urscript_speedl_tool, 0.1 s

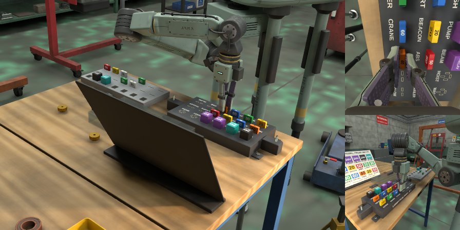R 193 567 1160, 0 100 0, -63 0 -77, 10. Base. Camera 1487, 3 47 88, 100 -5 0

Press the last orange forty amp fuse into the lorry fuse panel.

speedl(in_tool([0.000, 0.000, 0.000, 0.00, 0.00, 0.00]), a=5)
rq_move(210)
set_base([0.000, 0.000, 0.00])
